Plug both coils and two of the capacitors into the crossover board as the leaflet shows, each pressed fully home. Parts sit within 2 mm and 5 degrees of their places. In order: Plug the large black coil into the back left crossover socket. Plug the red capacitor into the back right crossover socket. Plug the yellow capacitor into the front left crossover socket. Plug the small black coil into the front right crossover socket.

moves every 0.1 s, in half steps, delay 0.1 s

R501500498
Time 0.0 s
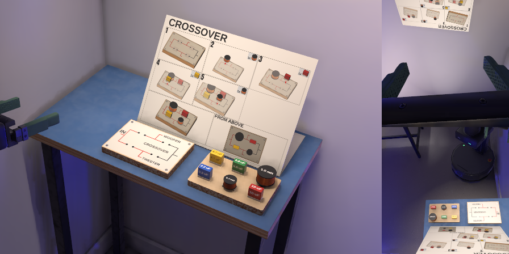C538 R434658466564514575423518562110e385609341

B504500500
B513500500
B526500500
B538500500
B549500500
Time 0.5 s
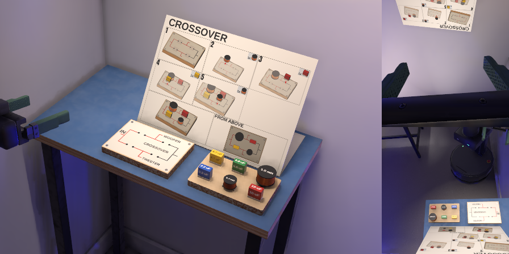C538 R440658468564514575424518562110e390609343

B556500500
B561500500
B563500500
B563500500
B559500500
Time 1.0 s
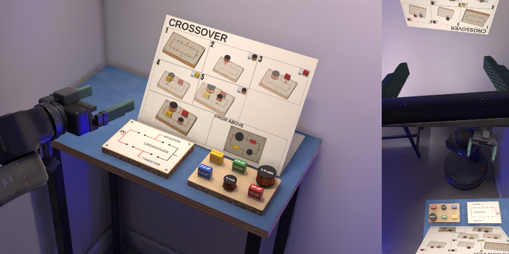C538 R470658480564514575423518562110e419609354

B552500500
B543500500
B533500500
B520500500
hold
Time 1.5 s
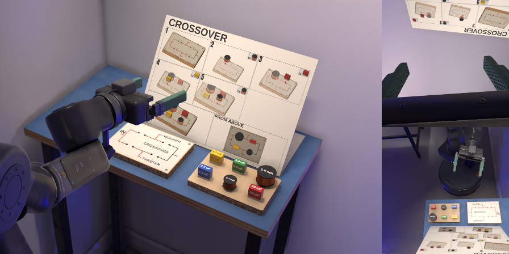C538 R493659489564515575423518562110e443609364

hold
hold
hold
hold
R506504499504504505500
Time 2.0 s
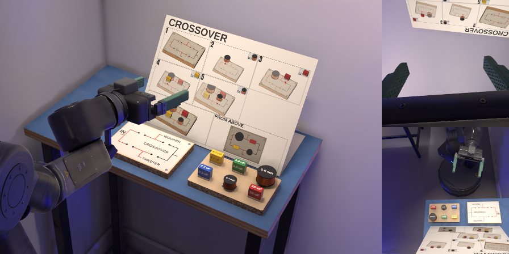C538 R493658488564514575423518562110e445609364

R513508499507508512500
R521516497513516521500
R528522498517522528500
R536528498521526534500
R541530497525530539500
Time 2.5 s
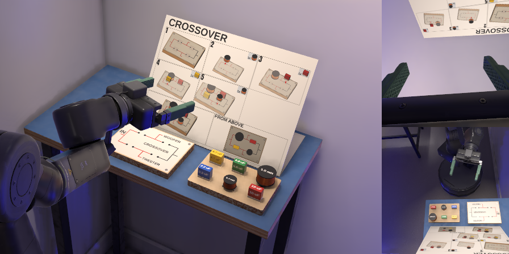C538 R498662488571519568431498572110e446609368

R543532498526532540500
R541534497526532540500
R541532497526534540500
R539532495526534540460
R538534497526534537460
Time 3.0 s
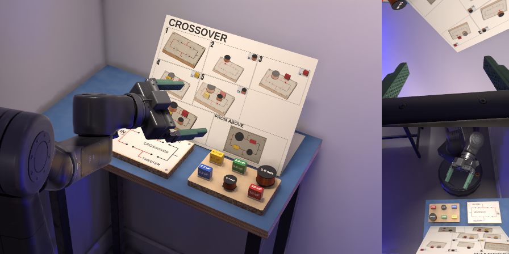C538 R510671488579533552463458583110e448609378

R538534497526534537460
R538534497527534538500
R538534497528534536500
R538534497527534535475
R536534498527534535500
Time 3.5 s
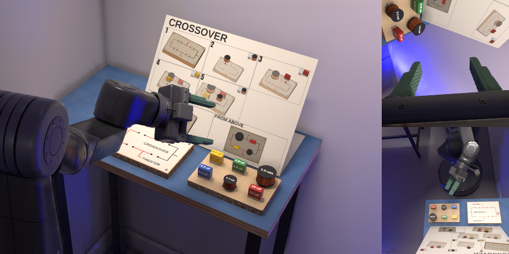C538 R520681488579550537509432573070e450611388

R536532498528534536500
R536532498528534536500
R534532499527534535500
R534534499527534535500
R534532499527534535500
